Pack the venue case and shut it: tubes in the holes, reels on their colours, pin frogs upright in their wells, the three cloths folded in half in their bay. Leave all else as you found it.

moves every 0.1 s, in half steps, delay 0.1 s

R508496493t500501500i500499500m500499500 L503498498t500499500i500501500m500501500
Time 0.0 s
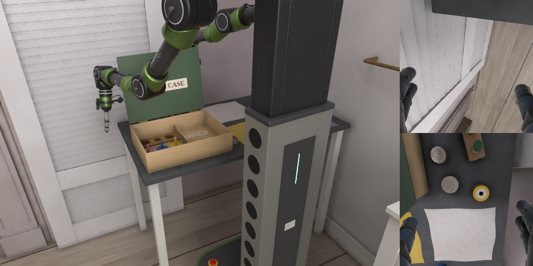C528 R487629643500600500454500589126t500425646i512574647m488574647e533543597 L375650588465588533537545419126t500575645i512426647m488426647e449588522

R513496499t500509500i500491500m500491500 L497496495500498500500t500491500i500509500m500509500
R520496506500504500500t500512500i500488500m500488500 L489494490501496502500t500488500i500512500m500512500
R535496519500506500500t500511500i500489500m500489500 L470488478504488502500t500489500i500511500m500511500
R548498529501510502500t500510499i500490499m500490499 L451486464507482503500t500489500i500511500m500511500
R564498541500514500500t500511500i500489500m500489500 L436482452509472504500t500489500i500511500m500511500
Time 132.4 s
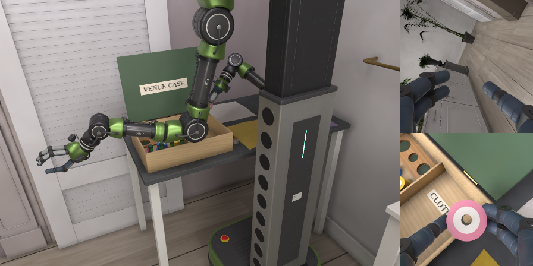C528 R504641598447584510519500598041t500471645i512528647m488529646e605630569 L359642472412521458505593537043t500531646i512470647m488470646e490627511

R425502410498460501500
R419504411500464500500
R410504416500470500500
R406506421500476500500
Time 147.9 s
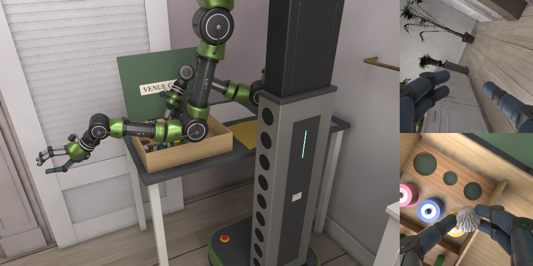C528 R459649569480597515552497585023t500480645i512519647m488520646e565619569 L359642472412521458505593537043t500531646i512470647m488470646e490627511

R409546508496504498500
R433556510495500496500
R455560511495500496500
R481560507
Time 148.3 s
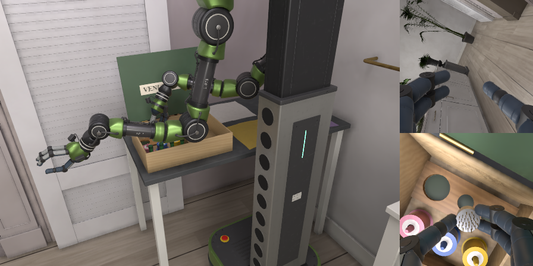C528 R444658570484598514555497584023t500480645i512519647m488520646e550609571 L359642472412522458505593537043t500531646i512470647m488470646e490627511

R496552505
R503538501
R504524500
hold
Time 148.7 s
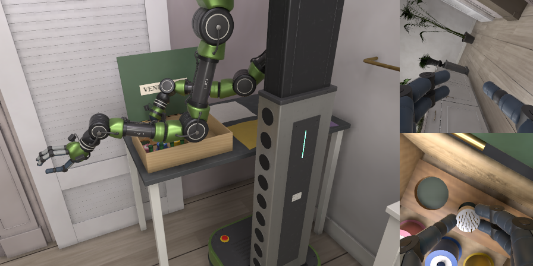C528 R442666571484598513555498584023t500480645i512519647m488520646e547606571 L359642472412521458505593537043t500531646i512470647m488470647e490627511

hold
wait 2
R502498503
R500500504
R500502504
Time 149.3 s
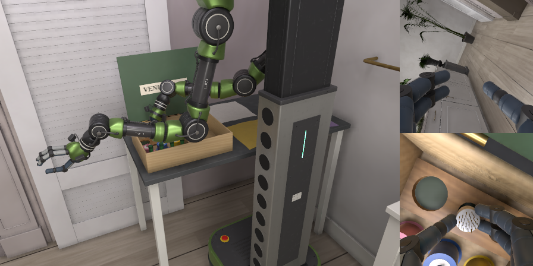C528 R442667571484598513555498584023t500480645i512519647m488520646e547606571 L359642472412521458505593537043t500531646i512470647m488470646e490627511

R501502502
R503504501
R504504500
R504506500
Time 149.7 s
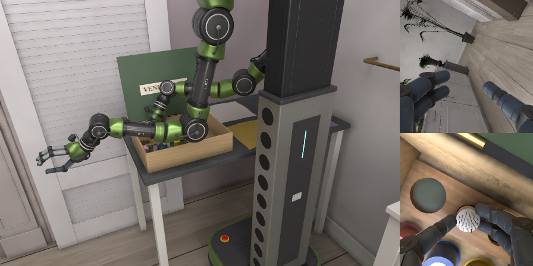C528 R442668572484598513555498584023t500480645i512519647m488520646e546605572 L359642472412521458505593537043t500531646i512470647m488470646e490627511

R503504498
R502504499
hold
hold
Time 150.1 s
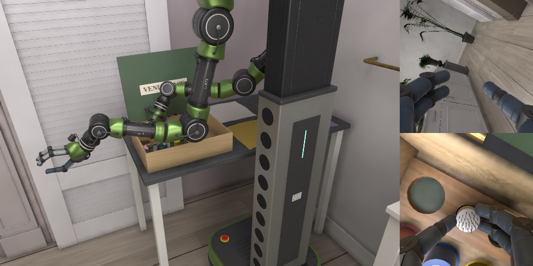C528 R442670572484598513555498584023t500480645i512519647m488520646e546605572 L359642472412521458505593537043t500531646i512470647m488470646e490627511

hold
Rt500507498i500493498m500493498
Rt500501500i500499500m500499500
Rt500499500i500502500m500502500
Rt500498500i500503500m500503500
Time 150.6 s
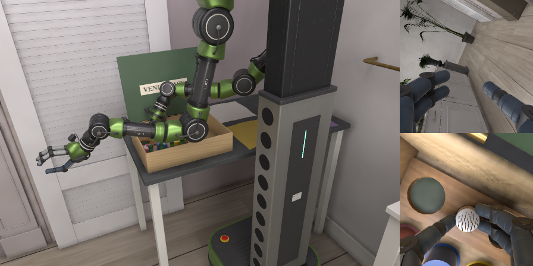C528 R442670572484598513555498584025t500478646i512520647m488521646e546605572 L359642472412521458505593537043t500531646i512470647m488470646e490627511

Rt500497500i500504500m500504500
Rt500494500i500507500m500507500
Rt500494500
hold
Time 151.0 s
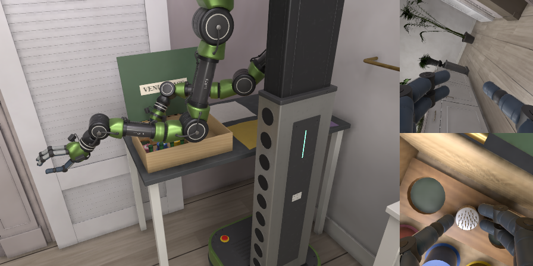C528 R442670572484598513555498584035t500474646i512525647m488526646e546605572 L359642472412521458505593537043t500531646i512470647m488470647e490627511

hold
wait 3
R503490498t500499500i500501500m500501500
R504476500
R510454497501500502500
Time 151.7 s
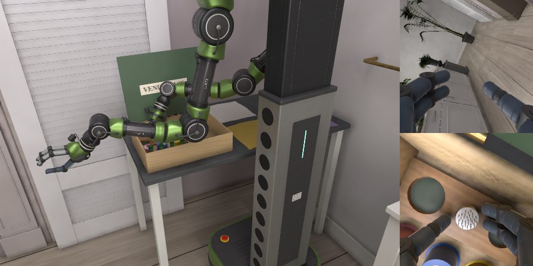C528 R442669572484598513555498584041t500470646i512528647m488529646e546605572 L359642472412521458505593537043t500531646i512470647m488470646e490627511

R517434497502498503500
R541422494503496510500
R565420496507494515500
R590430502508494516500
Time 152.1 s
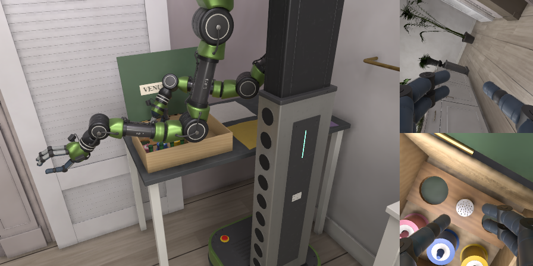C528 R445658571480597514554499584042t500470646i512529647m488529646e550609571 L359642472412521458505593537043t500531646i512470647m488470646e490627511

R601440512507496515500
R605452523503498510500
R606460529503500505500
R607468534
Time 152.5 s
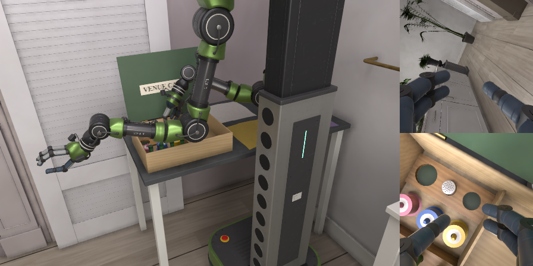C528 R462648573472595516551501586042t500470646i512529647m488529646e567620570 L359642472412521458505593537043t500531646i512470647m488470646e490627511

R607474538503500501500
R602480541
R594486539501500502500
R581492533
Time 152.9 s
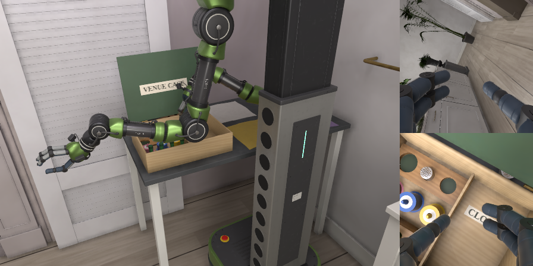C528 R479644580470594517551500586042t500470646i512529647m488529646e581625571 L359642472412521458505593537043t500531646i512470647m488470646e490627511

R566496528
R546498522
R530500515
R516500507
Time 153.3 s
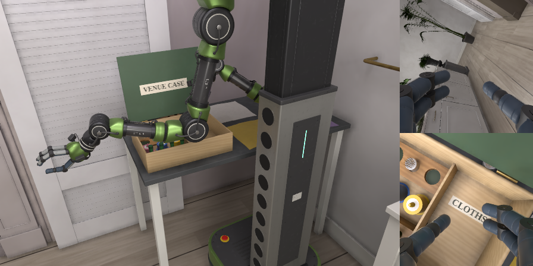C528 R490643584470594517551501586042t500470646i512529647m488529646e591628571 L359642472412521458505593537043t500531646i512470647m488470646e490627511

R508500502
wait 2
B500500501
B502496509
B506488525
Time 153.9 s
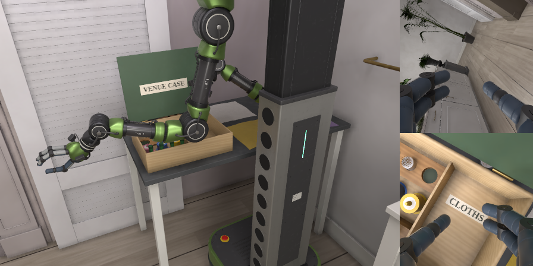C528 R491643585470594517551500586042t500470646i512529647m488529646e592628571 L359642472412521458505593537043t500531646i512470647m488470646e490627511

B510479542
B513472556
B516468566
B517466570
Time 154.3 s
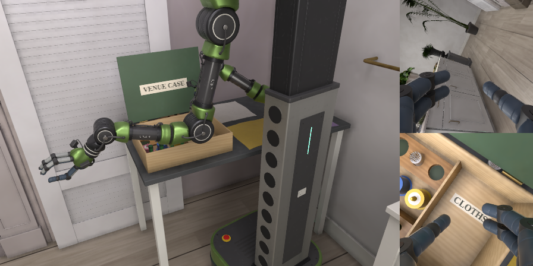C528 R489643583469594514542500591042t500470646i512529647m488529646e592628579 L370642456417522449501593537043t500531646i512470647m488470647e497627509

B517468568
B514472561
B512477549
B507484533
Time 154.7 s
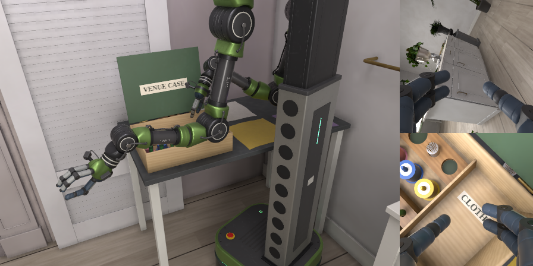C528 R488643579466594508524500597042t500470646i512529647m488529646e589628595 L396642432428521434494593537043t500531646i512470647m488470646e509627507

B503493515
hold
hold
hold
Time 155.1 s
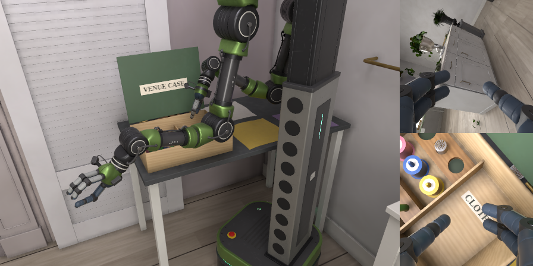C528 R488643578466594506518500598042t500470646i512529647m488529646e587628599 L404642425432521430492593536043t500531646i512470647m488470646e513627507

hold
hold
hold
hold
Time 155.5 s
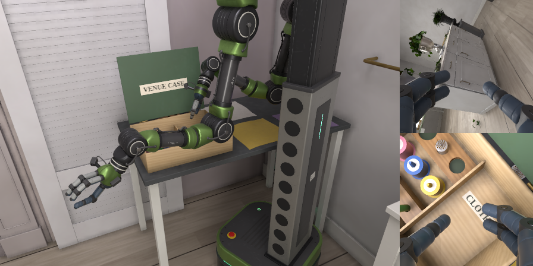C528 R487643577466594506518500598042t500470646i512529647m488529646e587628599 L404642425432521430492593536043t500531646i512470647m488470646e513627507

hold
hold
hold
hold
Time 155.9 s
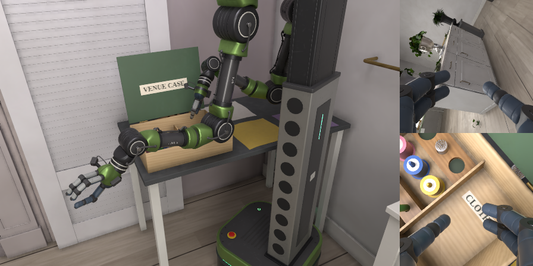C528 R487643577466594506518500598042t500470646i512529647m488529646e587628599 L404642425432522430492593536043t500531646i512470647m488470646e513627507

R511498507500502500500t500496500i500504500m500504500
R523498514t500489500i500511500m500511500
R543500528501506502500m500510500
R561500543502510503500
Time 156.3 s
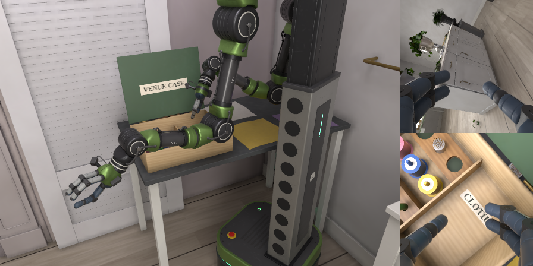C528 R489643579466594506519500598055t500464646i512535647m488535647e588628599 L404642425432521430492593536043t500531646i512470647m488470646e513627507

R577502561500514504500
R585500575500514504500
R585502587501512502500
R580504594501510502500
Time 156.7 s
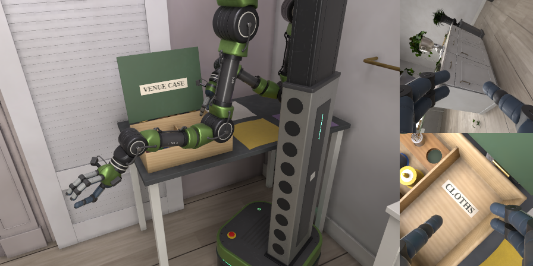C528 R502643589464593509526501596063t500459646i512540647m488540646e602630601 L404642425432521430492593536043t500531646i512470647m488470646e513627507

R572506599501508502500
R565508603
R555510607
R545514613
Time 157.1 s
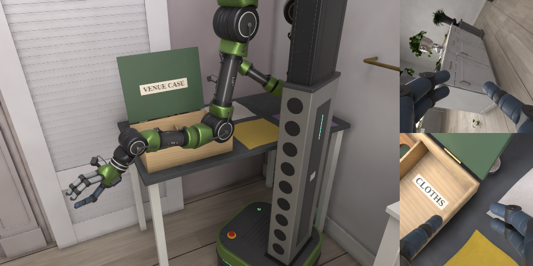C528 R514644606464593510530501595063t500459646i512540647m488540646e615629599 L404642425432521430492593536043t500531646i512470647m488470646e513627507

R532520616
R519526617502498499500
R496532614
R473536607501494497500
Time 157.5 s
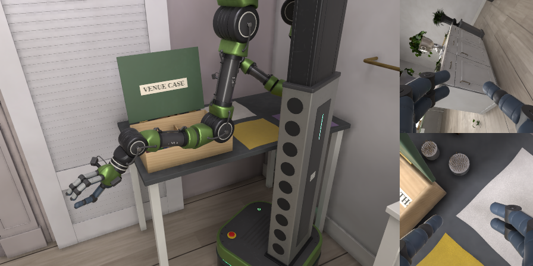C528 R519648626464593510530501595063t500459646i512540647m488540646e614629596 L404642425432521430492593536043t500531646i512470647m488470646e513627507

R445542591500486493500
R422544573499478491500
R405546548498472489500
R400546523497468488500
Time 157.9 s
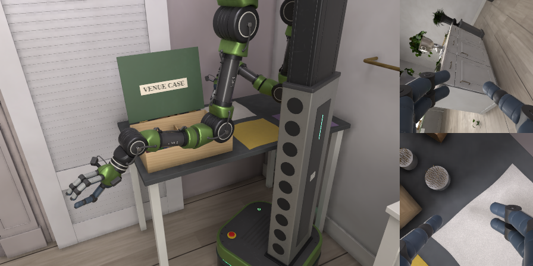C528 R510655641466594506521501598063t500459646i512540647m488540646e601630604 L404642425432521430492593536043t500531646i512470647m488470646e513627507

R405538490496468489500
R416530462497468490500
R434524444496472493500
R453524442497476495500
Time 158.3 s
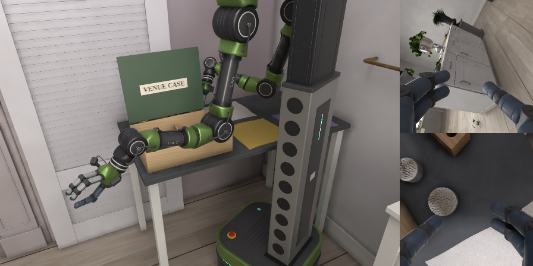C528 R493662639472596498502502600063t500459646i512540647m488540646e584626614 L404642425432521430492593536043t500531646i512470647m488470646e513627507

R475530454499482498500
R492532467500488500500
R500530481500492500500
R504520488
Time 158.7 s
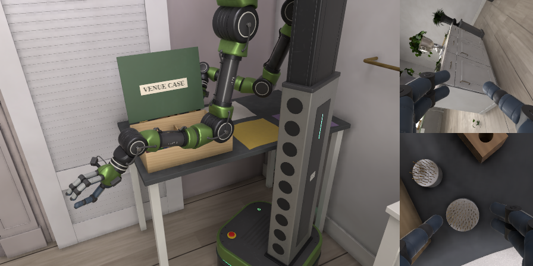C528 R488668631475597495492503600063t500459646i512540647m488540646e578625614 L404642425432521430492593536043t500531646i512470647m488470646e513627507

R504510495
R503504498
hold
hold
